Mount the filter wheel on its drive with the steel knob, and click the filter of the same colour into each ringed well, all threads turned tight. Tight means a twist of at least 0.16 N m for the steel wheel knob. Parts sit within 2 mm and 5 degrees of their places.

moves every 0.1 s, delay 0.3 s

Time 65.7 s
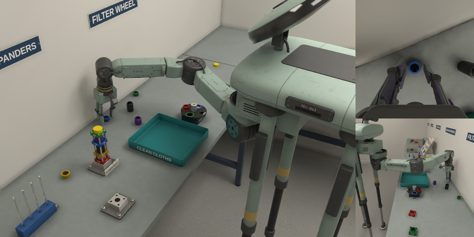C534 R422721579490599513578500562044e517669583

hold
hold
R503483500499504502500
R508466501499508504500
R519460502500512507500
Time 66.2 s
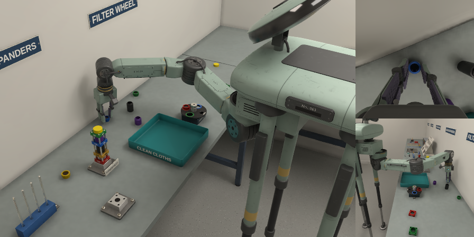C534 R422721579490599513578500562030e517669583

R530466504500515509500
R539474505499517510500
R544480505499517510500
R546486505499517509500e553499513
R550490506498518508500e555501510
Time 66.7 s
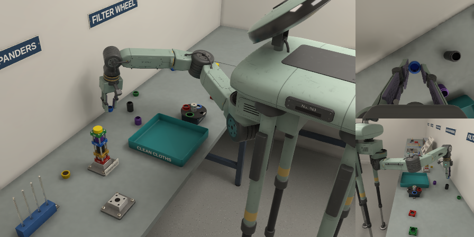C534 R429707579482597515587508549029e528663587

R552494507497519506500e554503507
R553497507497519504500
R553500507497519502500
R553501507496519501500
R553501507496520501500
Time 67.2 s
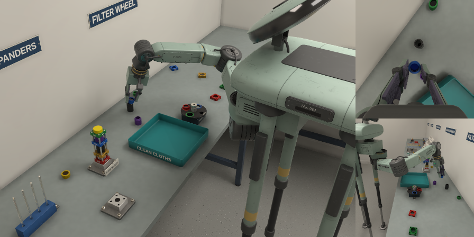C534 R455699582472594520595524519029e557661593

R552500507496520499500
R549500507495519496500
R546500507494518493500
R542500506494517491500
R541500506494517490500e518483488
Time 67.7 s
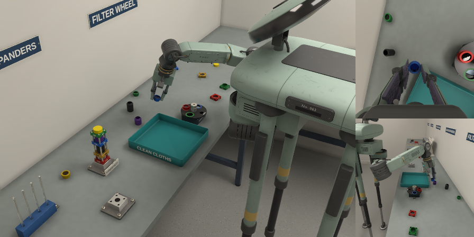C534 R482699585477594524595528483029e582662590

R542500507494517490500e521475483
R542501507495517491500e522479483
R543503507496518492500e523492486
R543508507496518493500e524499487
R529517505497512496500
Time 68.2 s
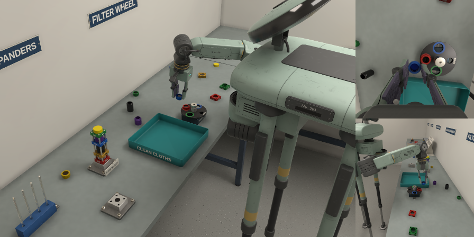C534 R505699589498598518587511452029e596655584

R514523502499506498500
R504518500
R500506500500501500500
R500500500
R500500500500500500500
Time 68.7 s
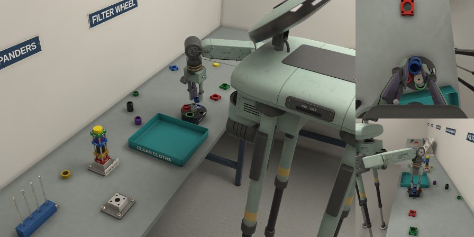C534 R523706591511599511573500431029e606655578

hold
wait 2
R500504499
R500508499
R501510500
R500510500
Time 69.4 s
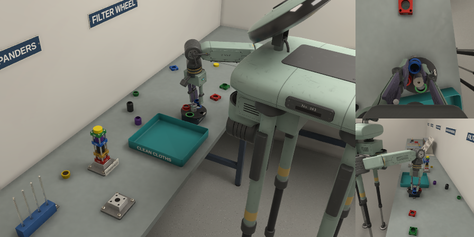C534 R523707591511599511572500431029e606656579

R500510500
R500509500
R500508500
hold
R500502500
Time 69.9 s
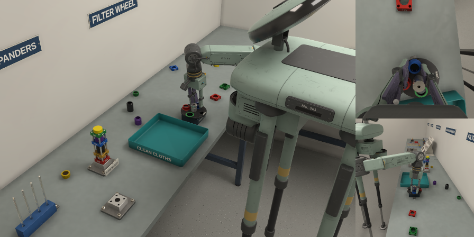C534 R523712591511599512572500431029e606658579

R500497500
R500496500
hold
hold
hold
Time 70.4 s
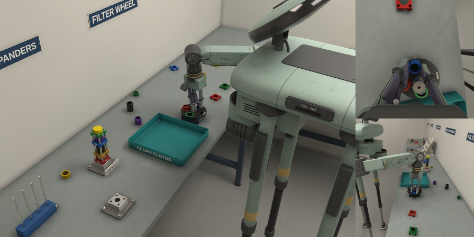C534 R523712591511599512572500431029e606658579

hold
R500497500500500500510
R500497500500500500509
hold
hold
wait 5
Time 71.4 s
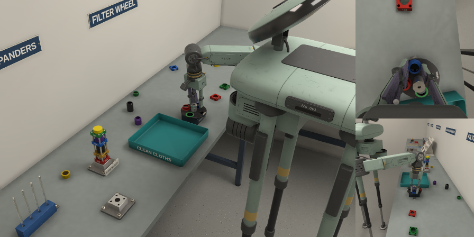C534 R523712591511599511572500431032e607658579

hold
R499484500500499500506
R494469503501496500500
R475472514503486503500
R457486524504476506500
R447495530507471508500
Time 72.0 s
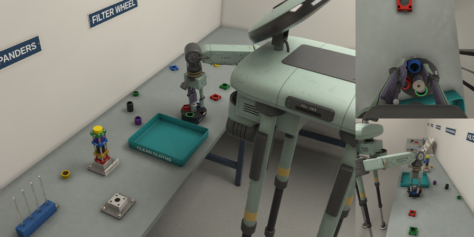C534 R523709591511599511573500431038e606657579

R448500529510471509500
R447501530511471509500
R446501531511471507500
R444501531510471503500
R444501531509472499500
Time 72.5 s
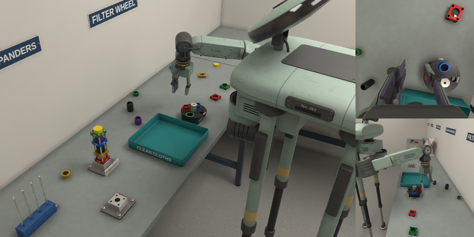C534 R502701603494597522593514466044e595659585

R444502531508472496500
R445505531508473495500
R448512529508474495500
R452519527508475495500
R467524519506480496500
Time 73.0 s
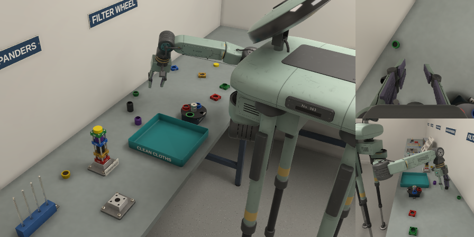C534 R473701619478593529597517519044e575663592

R482523511505486497500
R493515505503493498500
hold
hold
hold
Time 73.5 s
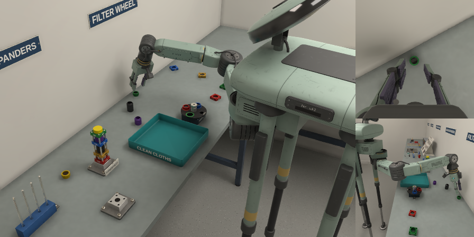C534 R453711631475592529583505555044e556667594

hold
R498504502496500497500
R496508505492500493500
R493511506490500490500
R494512506491500490500
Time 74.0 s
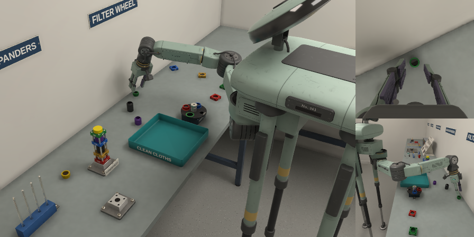C534 R453712631475592530582504557044e556668594

R496515504493500492500
R498516503496500495475
R498511501498500498500
R499504500
R500501500
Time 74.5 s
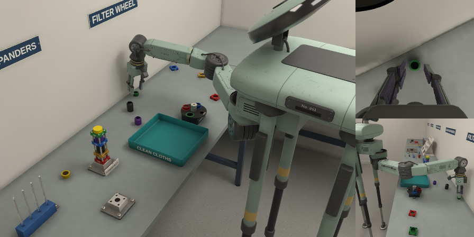C534 R450718634489598515582501557044e541669592

hold
hold
R502483498501503501500
R506467495501506503500
R516460486503510505500
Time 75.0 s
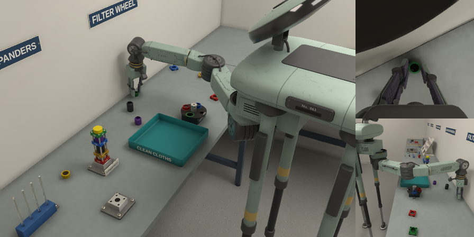C534 R450721634491599513582500557029e538671592

R525465478504513507500
R531473472504513509500e552490504
R535479468503513509500
R538487466502513508500
R539491465501514507500
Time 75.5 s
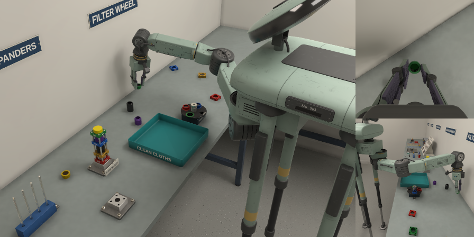C534 R456707629486597519589504545029e550663593

R538496465498514506500
R538498464496514504500
R540500463495514501500
R540500463494514498500
R538500465492515495500
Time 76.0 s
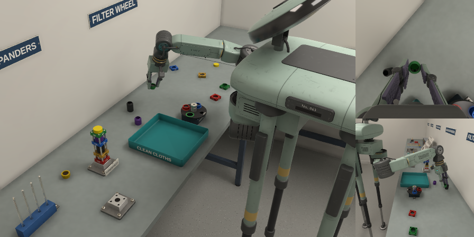C534 R475699611477593528596516523029e578660591

R537500466492515492500
R537500466492515491500
R537500465493515491500
R537504465494515492500
R536509467495515494500
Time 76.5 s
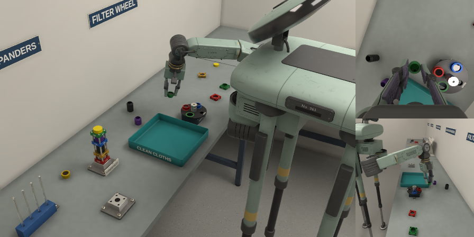C534 R496699592488596523599513495029e592656586

R524518478497510496500
R511523490498505498500
R502517498
hold
R500500500
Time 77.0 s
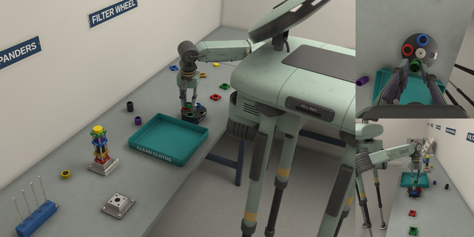C534 R513703575504599516595501470029e599652581

hold
hold
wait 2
R500504500
R501508500
R501510500
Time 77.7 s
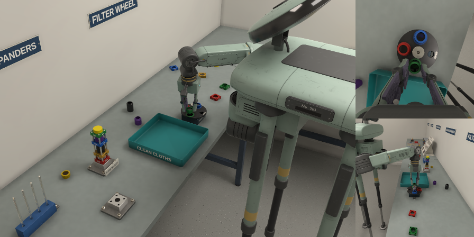C534 R514707574505599515595500469029e600654581

R500510500
R500510500
R500510500
R500508500
hold
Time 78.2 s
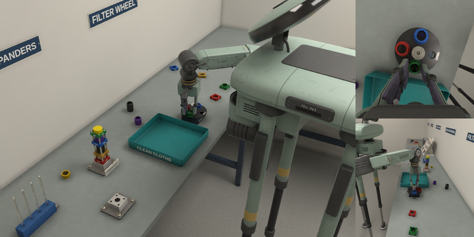C534 R514712574505599515595500469029e600655582

R500502500
R500497500
R500496500
hold
hold
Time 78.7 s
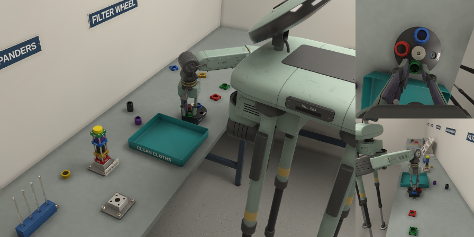C534 R514712574505599515595500469029e600656582

hold
hold
R500497500500501500510
R500497500500501500509
hold
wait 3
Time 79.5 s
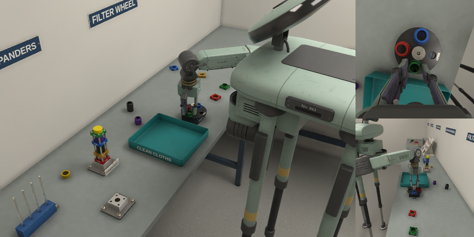C534 R514711575505599515595500468034e600656582

R500484500501499500532
R500467500501499501500
R502456498502500505500
R503451497504500509500
R504451496505499511500
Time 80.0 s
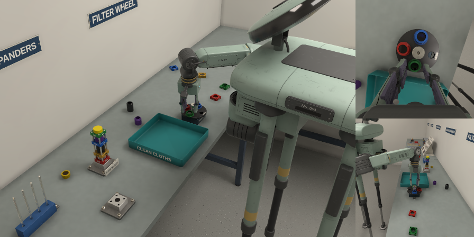C534 R514707575504599516595501469042e600654581

R505452494505499511500
R505463491504499509500
R505475490502499506500
R504488493
hold
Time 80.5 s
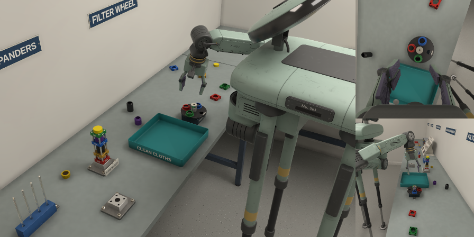C534 R516681572487596523594519471070e607650575

hold
hold
hold
hold
hold
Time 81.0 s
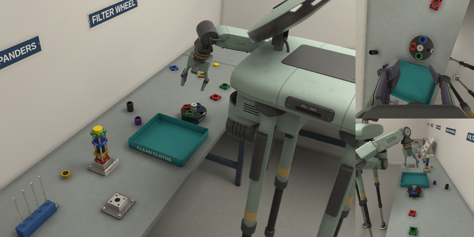C534 R517677570484596524593523471070e610650573

hold
hold
hold
hold
hold
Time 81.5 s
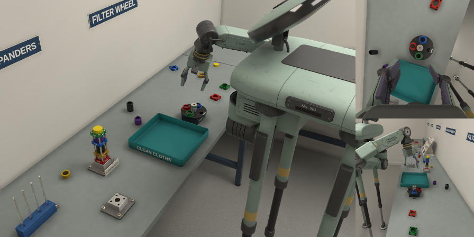C534 R517677570484596524593523471070e610650573

hold
hold
hold
hold
hold
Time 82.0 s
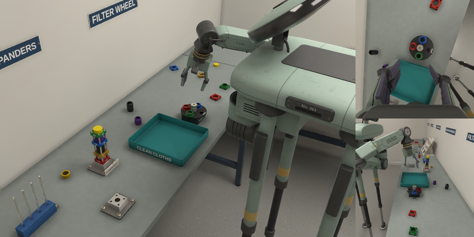C534 R517677570484596524593523471070e610650573

done
